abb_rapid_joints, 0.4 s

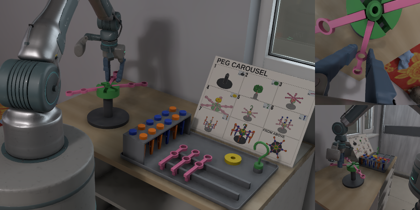R joints -13 52 80 3 43 -5, 684 162 140, 8 5 -100, -29 96 3, 28. Torso joints 243. Base. Camera -744 -704 835, 82 37 -44, 43 -90 3
MoveAbsJ [-13.2,51.5,80.3,2.6,43.0,-5.1], vmax, fine, tool0;
g_MoveTo 27.5;
Set_torso [242.9];
Set_base [0.0,0.0,0.0];

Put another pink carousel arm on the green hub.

MoveAbsJ [-13.2,51.6,80.4,2.5,43.0,-5.1], vmax, fine, tool0;
g_MoveTo 37.6;
